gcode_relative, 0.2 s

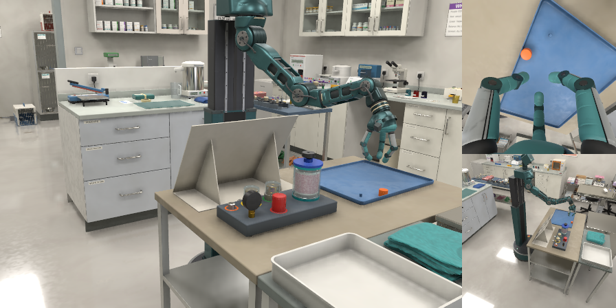R 633 227 133, -1 -1 -100, -99 -13 1, 39, tips 0 -28 153, 24 14 152, -23 14 152. Base. Camera 1678 -804 508, -88 40 -26, 41 91 1

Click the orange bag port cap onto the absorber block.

G91 G1 X27.9 Y-1.6 Z3.7 A0.1 B-0.1 C0.8 S42.0
